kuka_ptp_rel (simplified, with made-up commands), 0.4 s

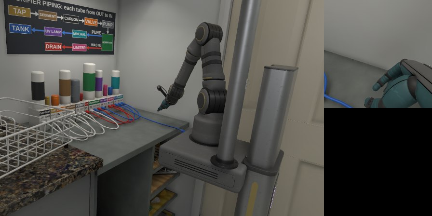R joints 42 14 13 140 33 -29 34, 425 -227 86, 65 4 -76, 4 -100 -1, 8, tips 13 25 104, 13 54 105, 6 36 61. Torso joints 580. Base. Camera -251 924 447, 48 -84 -26, -85 -52 9

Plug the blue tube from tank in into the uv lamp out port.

PTP_REL {A1 2.81, A2 0.56, A3 -0.37, A4 4.29, A5 -8.15, A6 -4.21, A7 5.63}
GRIP(7.2)
